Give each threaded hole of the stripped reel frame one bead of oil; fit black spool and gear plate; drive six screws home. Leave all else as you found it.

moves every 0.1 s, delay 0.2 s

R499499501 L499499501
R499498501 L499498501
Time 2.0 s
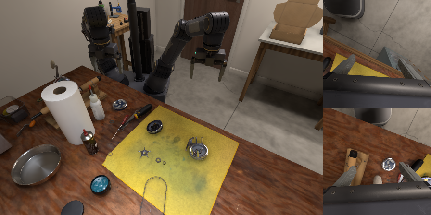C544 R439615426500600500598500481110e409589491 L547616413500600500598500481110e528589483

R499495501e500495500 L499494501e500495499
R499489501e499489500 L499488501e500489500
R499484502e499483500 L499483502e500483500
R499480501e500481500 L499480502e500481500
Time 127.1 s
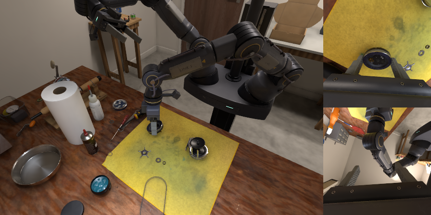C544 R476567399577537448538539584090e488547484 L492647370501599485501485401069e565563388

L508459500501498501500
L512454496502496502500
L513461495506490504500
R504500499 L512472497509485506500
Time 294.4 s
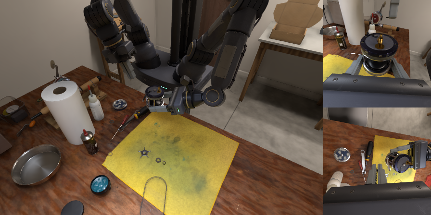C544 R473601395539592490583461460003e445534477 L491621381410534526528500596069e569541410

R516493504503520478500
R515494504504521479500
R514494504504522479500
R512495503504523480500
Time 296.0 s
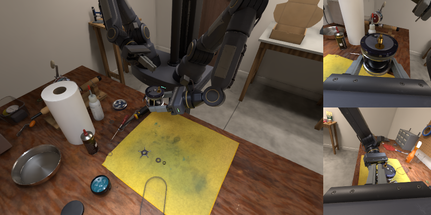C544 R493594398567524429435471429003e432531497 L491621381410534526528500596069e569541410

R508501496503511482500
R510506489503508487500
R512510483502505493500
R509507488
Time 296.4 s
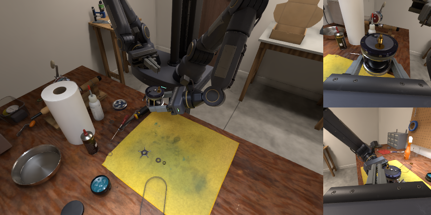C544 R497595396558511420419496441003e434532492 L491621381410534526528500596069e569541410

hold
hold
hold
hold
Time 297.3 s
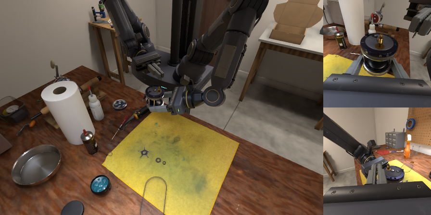C544 R498597390556509418418500443003e435535483 L491621381410534526528500596069e569541410

R479500480501500499500
R480502483
R488504491
R496506498
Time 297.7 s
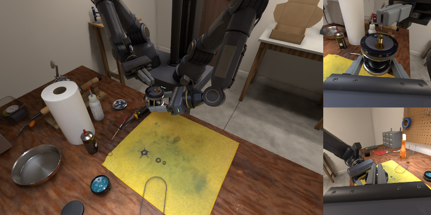C544 R490597379557510418418503443003e430539480 L491621381410534526528500596069e569541410

R500504501
R500501502
hold
hold
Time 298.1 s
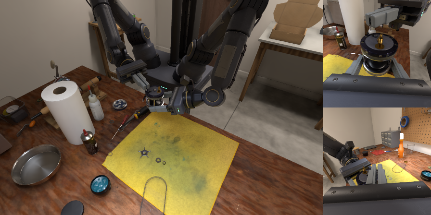C544 R486599376557510418418504443003e428541477 L491621381410534526528500596069e569541410

hold
R500501501
R500502501
R500501501
R500500501
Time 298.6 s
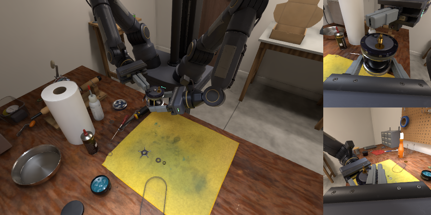C544 R486600376557510418418504443003e428541477 L491621381410534526528500596069e569541410

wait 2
R500501502
R500503502
R500504501
R500504501
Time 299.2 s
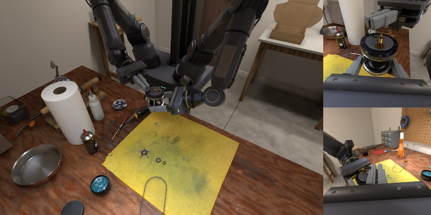C544 R487601376557510418418504443003e428542477 L491621381410534526528500596069e569541410

hold
hold
hold
R499500502
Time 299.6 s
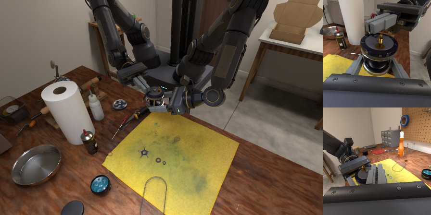C544 R487602376557510418418504443003e428543475 L491621381410534526528500596069e569541410

hold
R499500501
hold
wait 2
R500499502500500500509
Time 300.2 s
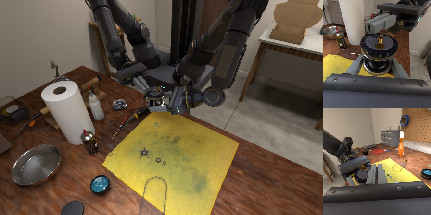C544 R486603376557510418418504443003e428543475 L491621381410534526528500596069e569541410

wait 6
R500499502499500500510
R500499502499500500509
R500499501500500500500
R500499501
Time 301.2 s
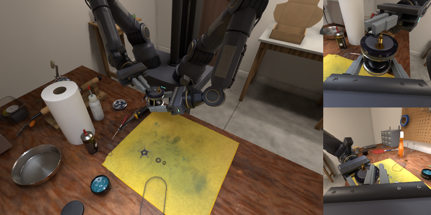C544 R486603376557510418418504443013e428543475 L491621381410534526528500596069e569541410

hold
hold
hold
hold
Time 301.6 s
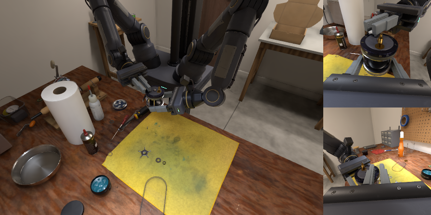C544 R486603376557510418418504443012e428543475 L491621381410534526528500596069e569541410

R498489504
R495480508500500501500
R490480516502498503500
R487487521504496506500 L502498501
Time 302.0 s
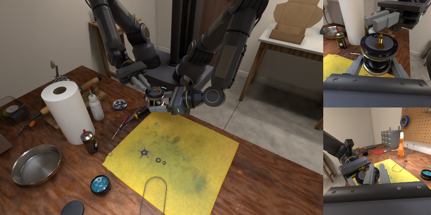C544 R486600377557510418418504443012e428542476 L491621381410534526528500596069e569541410

R490497515506494511500 L509498497
R497506506508493513500 L518498493
R500510500509493514500 L523499490
R501511498509492515500 L524499491
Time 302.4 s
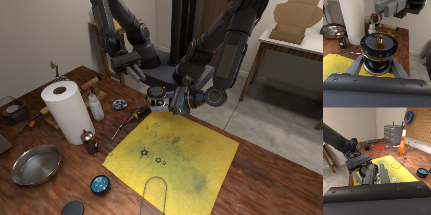C544 R482596383560523423422498438012e426537488 L494621380410535526528500596069e569541410

R501512498509492515500 L524499491
R502513499510492515500 L523498491
R501513499511492514500 L522499491
R500513498513493513500 L522499492
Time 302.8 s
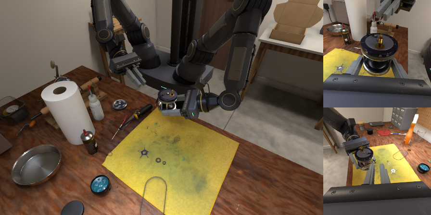C544 R482601382561545435430491429012e431535487 L504621375410534526528500596069e571542410

R500513498514496513500 L523499491
R500512499514498513500 L522498491
R499512499514499512500 L523498492
R498512498515501512500 L522499492
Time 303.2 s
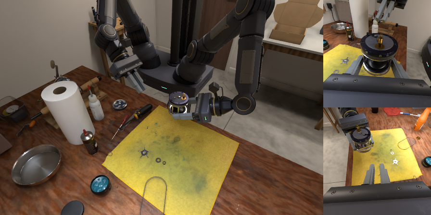C544 R482607380555568451439492421012e444533480 L514621370410534526528500596069e573543409

R499511498515503511500 L522499491
R499510499514505510500 L520498492
R498510499514507510500 L513498496
R498510499514508511500
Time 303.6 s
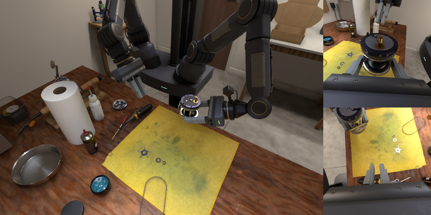C544 R482612379541585467438500422012e456535473 L524621366410534526528500596069e575546407

R499510499513509511500
R499510498512509511500
R499512498511509512500
R499514498511509511500
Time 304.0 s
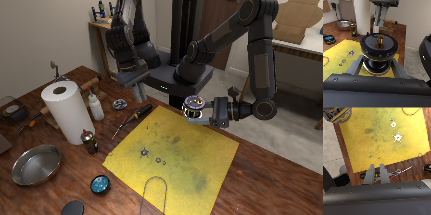C544 R481617378523596482428504431012e467539465 L526621365410535526528500596069e576546407

R501519498510509511500
R501525497509509510500
R504528497506506506500
R505530497503502503500
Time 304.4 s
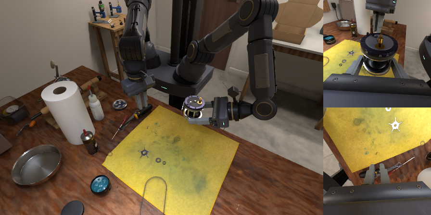C544 R481624376505600496419501442012e477548457 L526621365410535526528500596069e576546407

R506531497
R506529497
R504517499
R501505501
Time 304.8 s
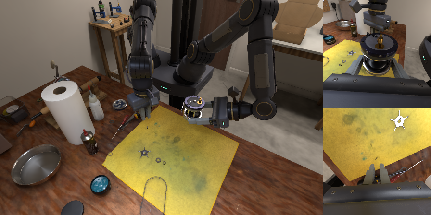C544 R484638374500600501417500445012e482557450 L526621365410534526528500596069e576546407

hold
hold
hold
hold
hold
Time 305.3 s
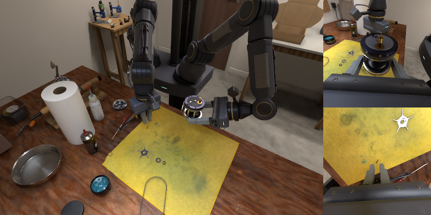C544 R484641373500600500417500444012e483559449 L526621365410534526528500596069e576546407

hold
R499499502
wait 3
R501509500500507500500
R501519499500512500500
R501522499500509500500
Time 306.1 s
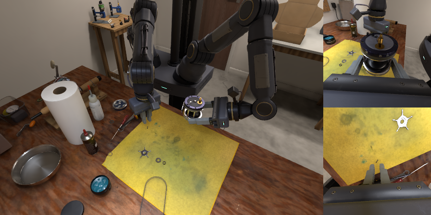C544 R484641373500600500416500445012e482558449 L526621365410534526528500596069e576546407

R500517500500504500500
R500511502
R500506502
hold
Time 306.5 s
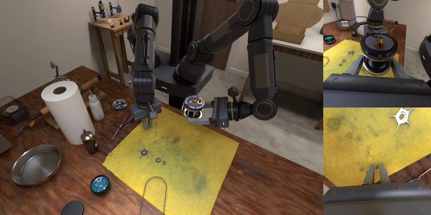C544 R485650373500600501410500455012e484563446 L526621365410534526528500596069e576546407

hold
hold
R498499502
R497498502
R496498501
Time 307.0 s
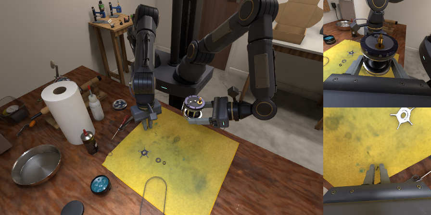C544 R485651373500600501410500455012e484563446 L526621365410534526528500596069e576546407

R497499501
R497499500
R497499500
hold
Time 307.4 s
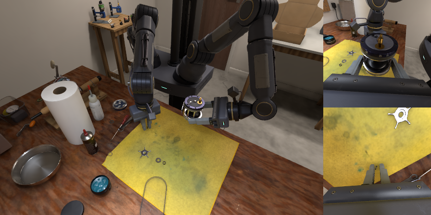C544 R484651373500600501410500455012e483563446 L526621365410534526528500596069e576546407

hold
R502499501
R503499501500501500500
R504499500500503500500
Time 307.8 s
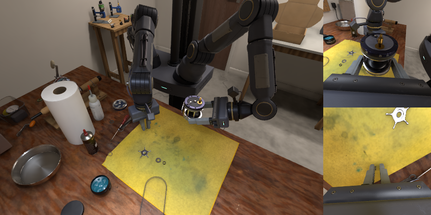C544 R483651372500600501411500455012e483563446 L526621365410534526528500596069e576546407

R503499498499504500500
R502499498499505500500
R502499498500505500500
hold
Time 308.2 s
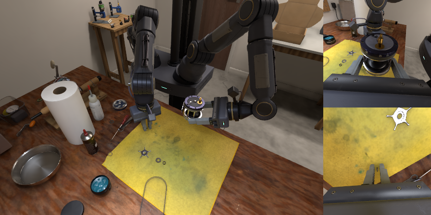C544 R484651372500600500409500459012e484564445 L526621365410534526528500596069e576546407

hold
hold
R499500501
R498500501
hold
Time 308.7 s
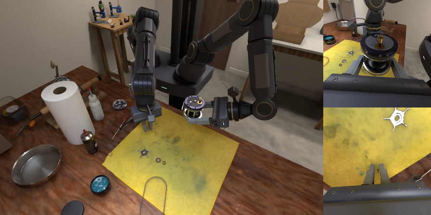C544 R485651371500600500407500463012e484565445 L526621365410534526528500596069e576546407

hold
hold
R500499502500500500497
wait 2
R500499501500500500508
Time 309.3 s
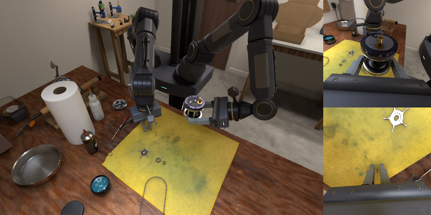C544 R484651371500600501407500463012e484565445 L526621365410534526528500596069e576546407

R500499501500500500497
hold
hold
hold
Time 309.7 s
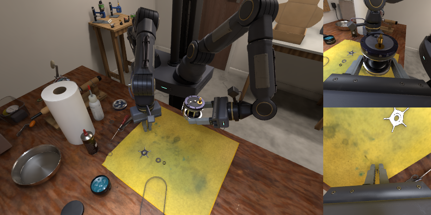C544 R485651371500600501407500463010e484566444 L526621365410534526528500596069e576546407

hold
hold
R499487502499500500497 L500498502500500500507
R498474503
R494463509
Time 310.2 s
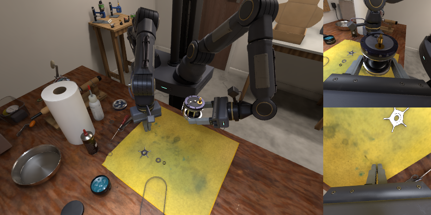C544 R485650371500600501407500463003e484566444 L526621365410534526528500596069e576546407

R489456516500500500507
R486453521500499498500
R486455522499497496500
R492464520497494493500
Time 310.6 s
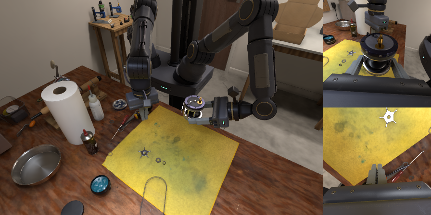C544 R481634375501600500407500462003e482557450 L526621365410535526528500596069e576546407

R499471518495490490500
R503480515494489488500 L500499501
R505484512493489487500
R507487511493489487500
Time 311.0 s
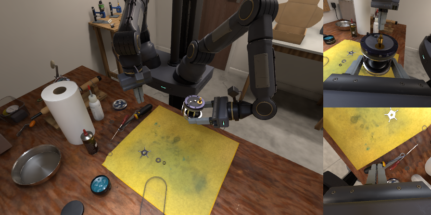C544 R479620383513599495413509452003e475543461 L526621365410535526528500596070e576546407

R507488511493489487500
R507488510492490487500
R507489509490491488500
R507489509489493489500
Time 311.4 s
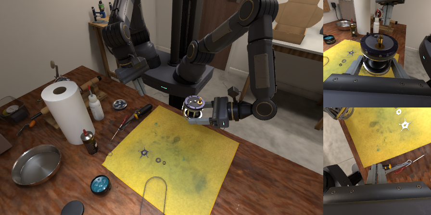C544 R482614387533594488424519437003e466537468 L526621365410535526528500596070e576546407

R507488510488494489500
R507488510487496488500
R507488510486497488500 L498498502
R506487509486499489500 L490498506
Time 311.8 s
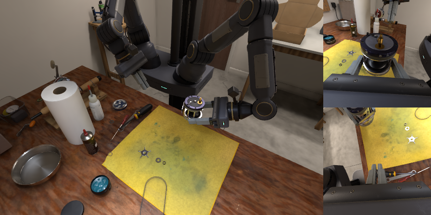C544 R485610390550584477435519427003e457533476 L526621365410535526528500596070e576546407

R506487509486501490500 L481498510
R506487509486503490500 L477498511
R505487508486504490500 L477498511
R505487508485506490500 L477498512
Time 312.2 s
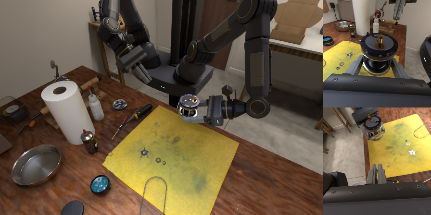C544 R488605394562568461438513423003e448530485 L521621368410535526528500596070e575545408

R504488508486507491500 L477498512
R504488508486507492500 L477499512
R504488507486508491500e489500513 L477499511
R504488506487508491500e492501510 L478498511
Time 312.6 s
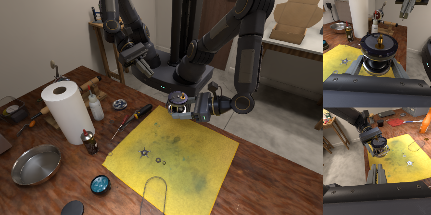C544 R490599396566549443432506427003e440529494 L511621372410535526528500596070e573543409

R505488506487509491500e494501506 L477498512
R505489505486509491500 L476498512
R506491502486509492500 L477498511
R509496494488507493500 L478499511
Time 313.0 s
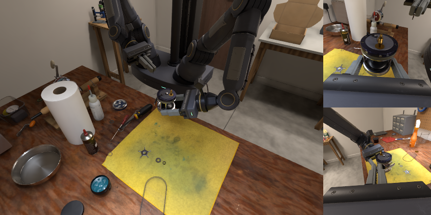C544 R492595399563528427424502435003e436529499 L501621377410535526528500596070e571542410

R511502487491506495500 L480499510
R512508483495504497500 L487499507
R513509483
R509506490
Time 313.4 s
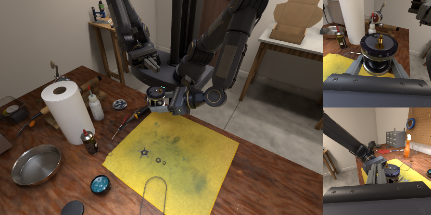C544 R496595395557510419418500443003e439530492 L491621380410535526528500596070e568541410

hold
R499499502
hold
hold
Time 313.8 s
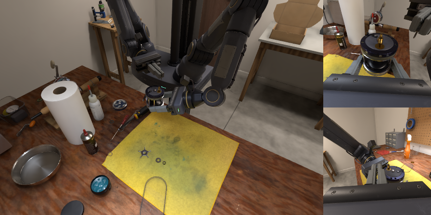C544 R500597391557509418418500443003e441532484 L491621381410535526528500596070e568541410

hold
R492499491500500501500
R483499480
R479500476499500501500
R480500478499500501500
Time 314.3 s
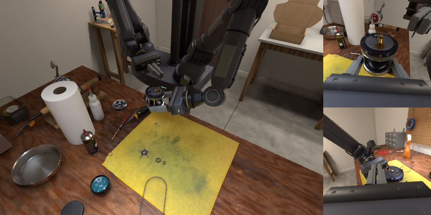C544 R498597389557510418418500443003e441533484 L491621381410535526528500596070e568541410

R480501480
R481502484
R488505491
R495506498
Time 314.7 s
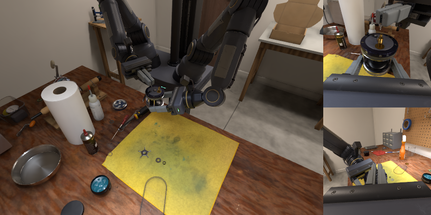C544 R490597379557510418418498443003e436536479 L491621381410535526528500596070e568541410

hold
R500501502
hold
hold
